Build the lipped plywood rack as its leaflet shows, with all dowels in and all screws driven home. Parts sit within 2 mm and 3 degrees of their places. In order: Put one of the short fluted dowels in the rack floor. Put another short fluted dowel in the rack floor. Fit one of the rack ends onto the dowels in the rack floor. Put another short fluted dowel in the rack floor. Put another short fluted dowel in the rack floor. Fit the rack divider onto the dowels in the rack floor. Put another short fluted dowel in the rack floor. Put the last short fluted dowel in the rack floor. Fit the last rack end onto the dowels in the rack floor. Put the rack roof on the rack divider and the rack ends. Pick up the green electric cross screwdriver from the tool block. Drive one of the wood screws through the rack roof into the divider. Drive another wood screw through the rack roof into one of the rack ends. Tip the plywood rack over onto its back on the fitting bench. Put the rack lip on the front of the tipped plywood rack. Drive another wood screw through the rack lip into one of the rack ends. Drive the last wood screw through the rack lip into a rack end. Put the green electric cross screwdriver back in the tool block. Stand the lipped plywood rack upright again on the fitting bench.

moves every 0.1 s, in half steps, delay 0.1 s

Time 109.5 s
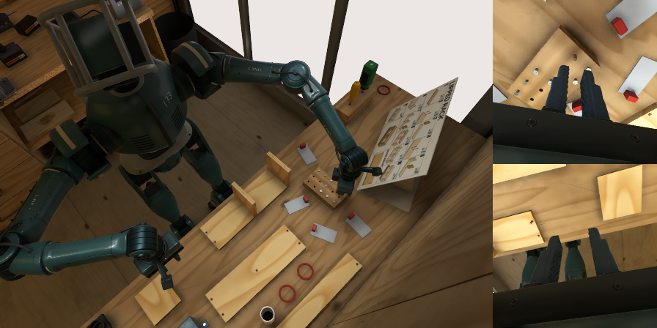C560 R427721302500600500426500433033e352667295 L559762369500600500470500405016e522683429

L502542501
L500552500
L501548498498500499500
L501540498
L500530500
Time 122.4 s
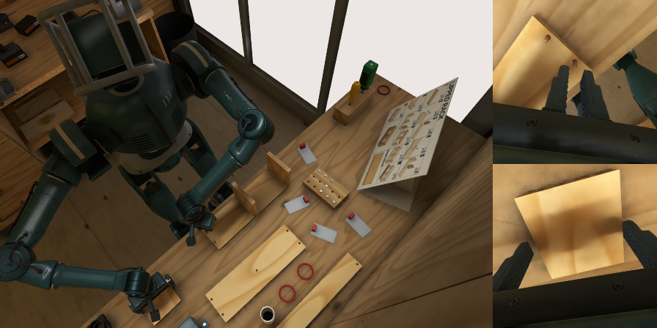C560 R402777287495600496426493433110e339687296 L438769341500600501404499530016e490681384

R496506498
R495502496
hold
R499502497502500496500
R498504499505500493500
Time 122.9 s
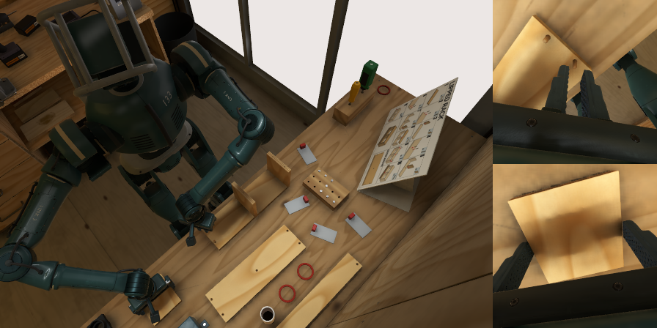C560 R402779286495600496426494433110e339688296 L438769341500600501405499530016e490681384

R498506499507500492500
R500510500507500494500
R500512500
R500514500
R500516500
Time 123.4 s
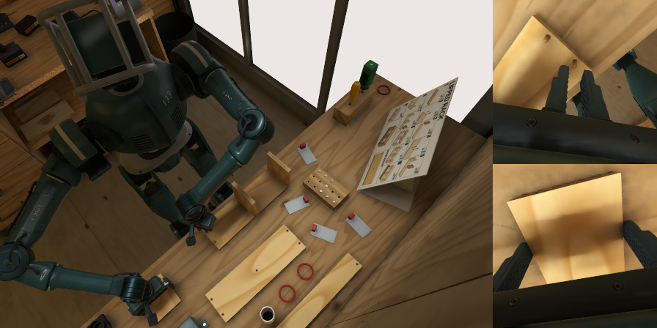C560 R402780286500600500426500433110e337689297 L438769341500600501405499530016e490681384

hold
hold
hold
R500502500500500500490
R500502500500500500490
R500502500500500500490
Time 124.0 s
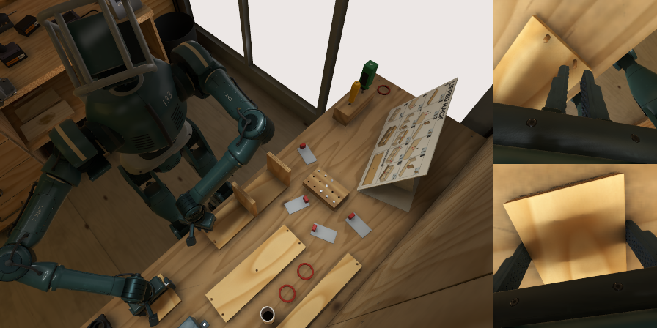C560 R402782286500600500426500433110e337689297 L438769341500600501404499530016e490681384

hold
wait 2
R500482500 L502492501498494506518
R501460503 L505484504496488509500
R507446509503506499500 L508474507496482516500
R513446521508516497500 L510464508495474522500
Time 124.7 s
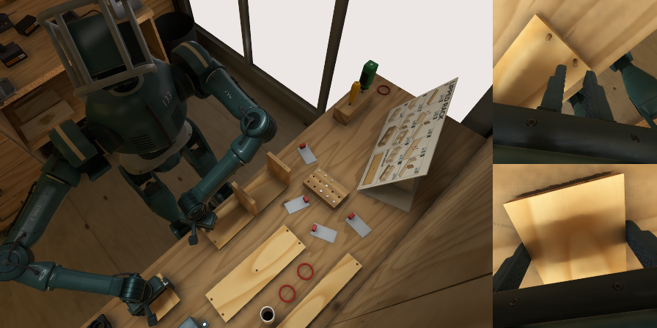C560 R401778286500600500426500433110e336688297 L438767341496600499403497525027e493680385

R529456536514530493500 L514454508495466528500
R540464551519544491500 L518444509493460534500
R549466565524554488500e503490497 L521436513491454537500
R557462573529560486500 L523430514490450541500
R560460574532562485500 L523426512489450543500
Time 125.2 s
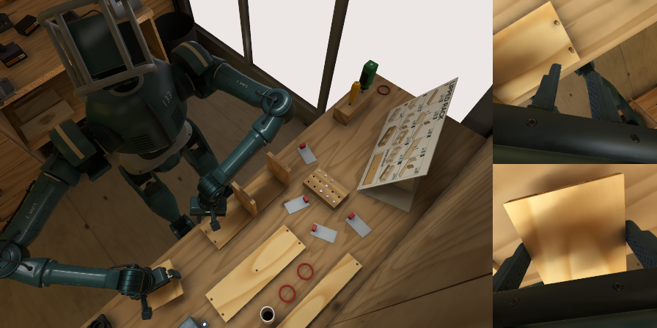C560 R410767297509599513409514461110e334685298 L443754344472595488405471494034e509679401

R558460576531562487500 L524426510490450541500
R558458576536560491500 L522432509493454538500
R558458576541558495500 L520440508493460534500
R558458576544556499500 L519452506493468527500
R557458573546554499500e522500494 L515464506495474522500
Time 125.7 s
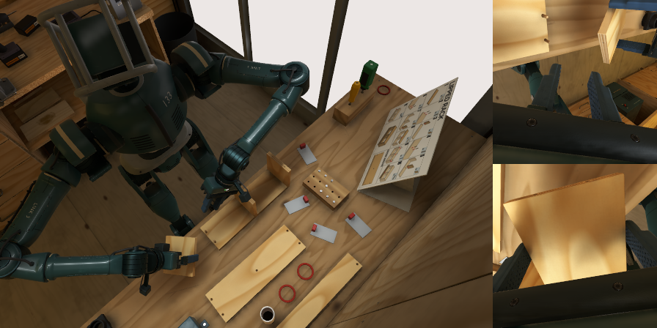C560 R425755318531590532406524522110e336686297 L449735347451578462432438460034e521679426

R551462566543548500500e516494493 L509474504496482516500
R546464558539544501500e515498495 L506484502498488510500
R539470548530536500500 L504492500
R530478538524528499500
R520484525518518499500 L500500500
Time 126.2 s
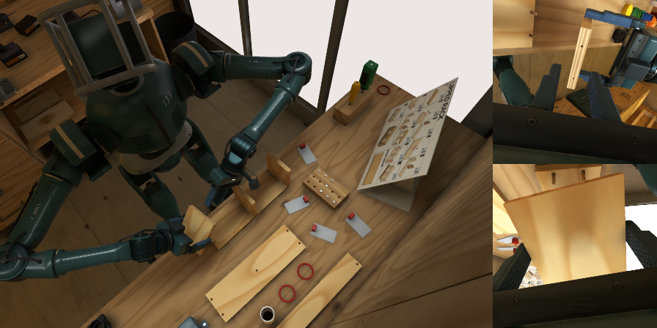C560 R438746335547575546425507566110e341686296 L452728347448571452448429452034e523680435

R513488516513512501500
R507494509506506500500
hold
hold
hold
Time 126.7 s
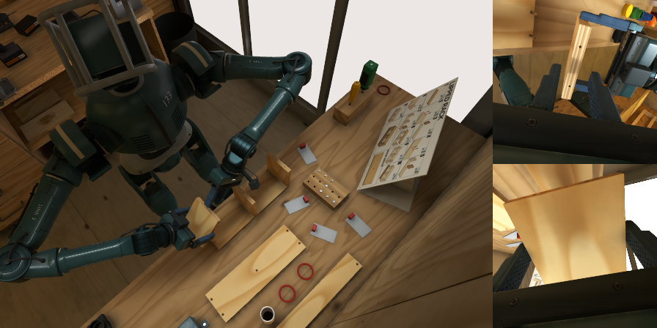C560 R442743339552571548433500574110e342686295 L452728347448571452448429452034e523680435

L488516493
L475532483499500502500
L466546471e487512447
L461554463
L458558461
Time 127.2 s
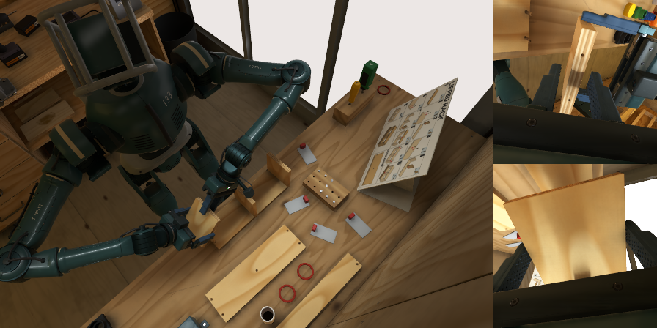C560 R442743339552571548432500574110e342686295 L446736343447570452448429453034e522682428

L459556464
L468542472
L478528480
L489514489
hold
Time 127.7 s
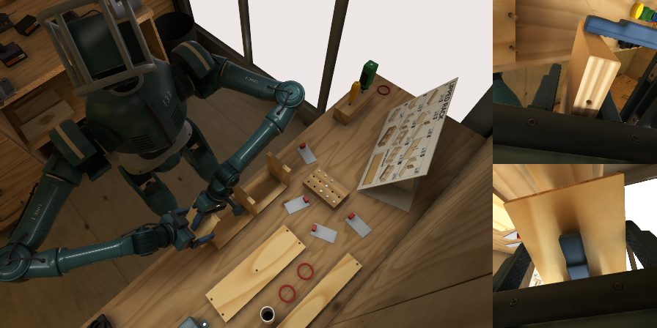C560 R442743339552571548432500574110e342686295 L437747335447570452448429453034e516688414

hold
R500498500 L502500501500500500466
hold
hold
hold
L500502500
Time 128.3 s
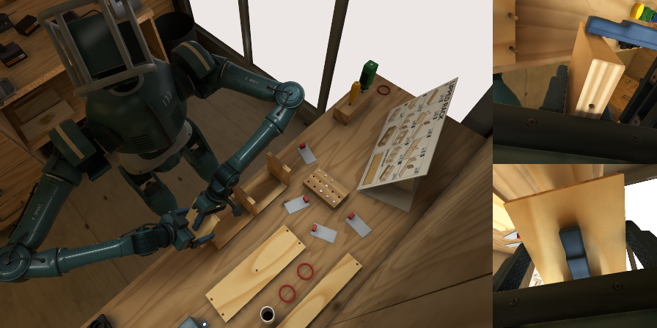C560 R442743339552571548432500574110e342686295 L437747335447570452449429453016e516689414

hold
hold
hold
R500500500500502500514
hold
R495494496
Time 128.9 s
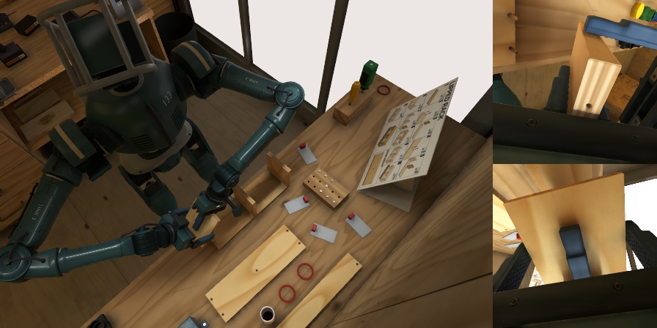C560 R441743339552571548432500574110e342686295 L437747335447570452448429453014e516689414

R489484489
R482474482
R477468478
R477468478
R481474483
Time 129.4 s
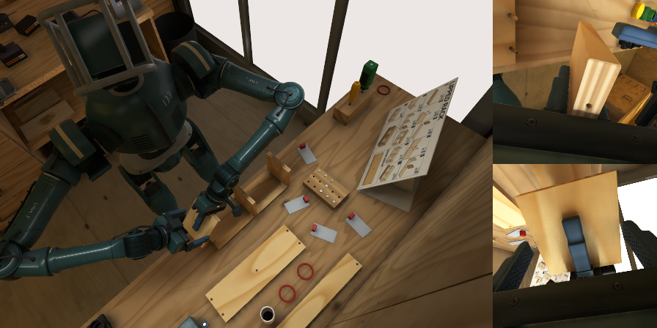C560 R438738335552571548433500574110e337685297 L437747335447570452448429453014e516689414

R489484491
R495494496
hold
hold
hold
R497496492494500504500 L502504501505500493500
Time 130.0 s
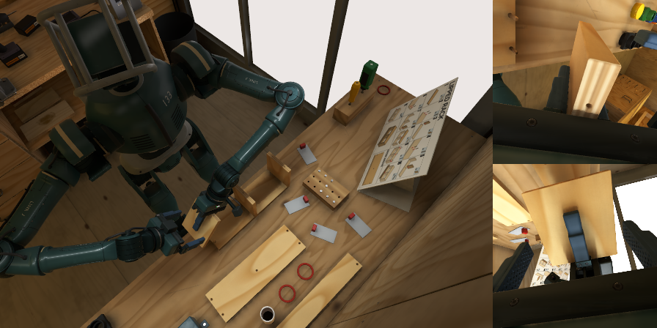C560 R436735333552571548433500574110e333684298 L437747335447570452449429453014e516689414

R492492482489500511500 L506510502510500487500
R489484469483500519500 L509518504517500481500
R485480457477500525500 L512524507523500475500
R479472446469500533500 L518530509531500467500
R473466435465500538500 L521534511536500461500
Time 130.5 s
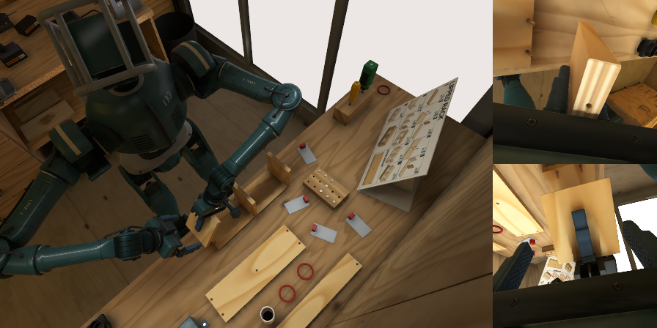C560 R433732327542582538432500574110e336679297 L439751336457582462439443445014e513685408

R472464432464500539500 L521534513536498459500e448462433
R473466435466500540500e545450497 L519532512536498461500e443468433
R477470445471502534500 L518524509531500467500
R481474456476502527500 L514518508524500473500
R486482471481500520500 L510514506517500481500
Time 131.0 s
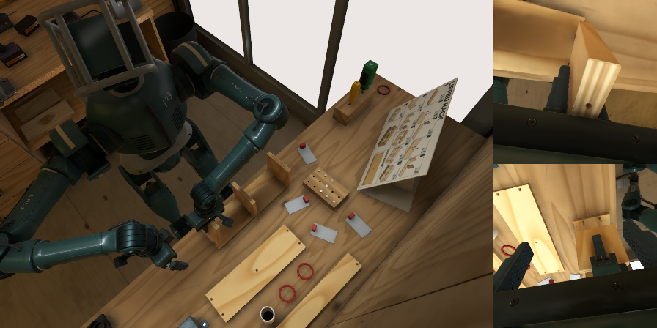C560 R426723309508599507433500574110e347666296 L445761339492599493426490433014e498676390

R492490482488498513500 L506508502509500489500
R496496490495500507500 L504502502505500493500
R499498497
hold
hold
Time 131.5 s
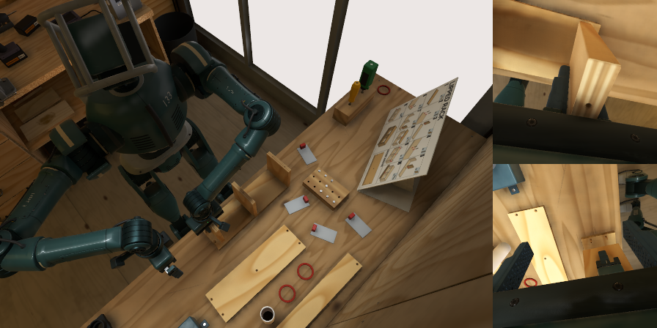C560 R424721305500600500433500574110e349664296 L446762340501600500426501433014e495676387

L488508493499502502500
L478516485
L480516485
L489516491
L495514496
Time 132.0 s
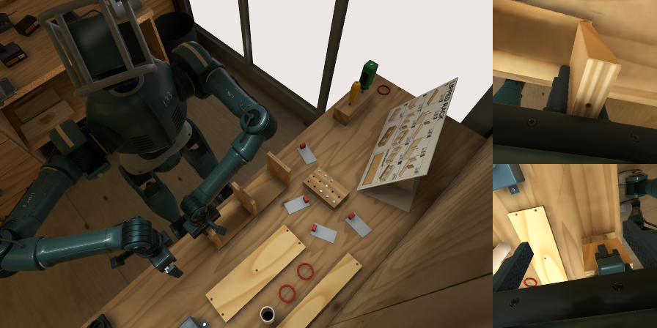C560 R424721305500600500433500574110e349664296 L443765337500600500425500433014e492679385

L498514499
L498514499
L500518500
L500522500
L500524500
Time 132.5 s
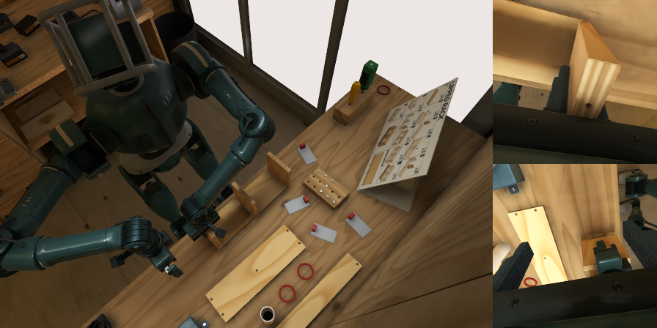C560 R424720306500600500433500574110e349664296 L442768337500600500426500433014e491681384

L499524502
hold
hold
L499528502
L500534500
L500540500
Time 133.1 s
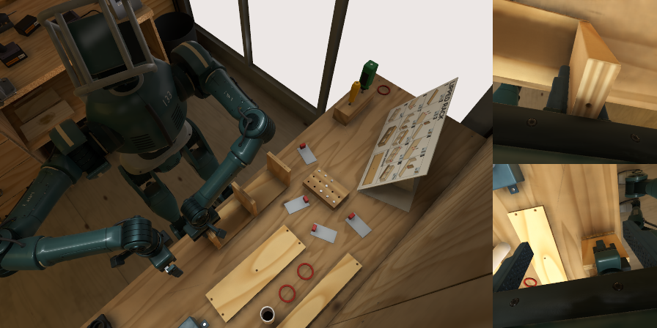C560 R424720306500600500433500574110e349665296 L442769337500600500425500433014e491682384

L500544500500500500500
L503542499505500504500
L503540497510500508500
L503538499510500508500
L503538499506500507500
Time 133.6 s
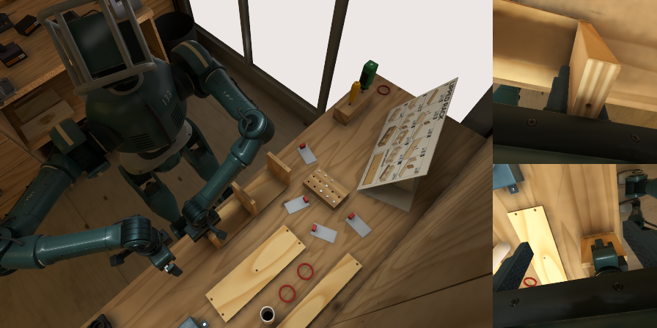C560 R424720306500600500433500574110e349665296 L442770337498600502425500433014e491683384

L499538502497500497500
L496538505487500488500
L497538503487500488500
L498538504490500492500
L503540499502500501500
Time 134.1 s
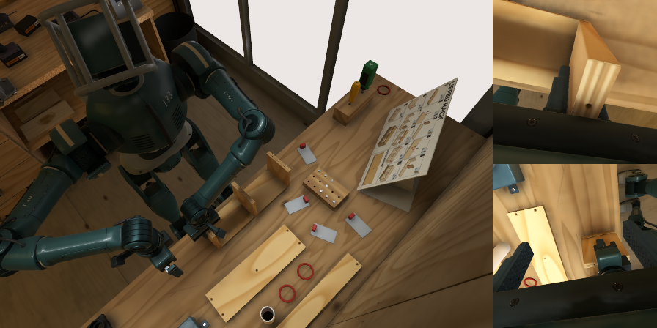C560 R424720306500600500433500574110e349665296 L442770337501600499425500433014e491682384

L504540495511500509500
L503538497509500510500
L503538499506500507500
L499538502497500497500
L496538505487500488500e488494493
